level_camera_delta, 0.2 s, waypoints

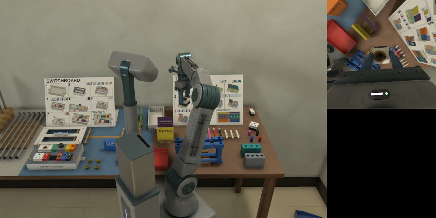R 91 813 1372, 1 100 0, 61 0 79, 49. Base. Camera 1064, -1 54 84, 100 2 0

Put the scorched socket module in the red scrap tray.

R486507498500497500490 B500500500
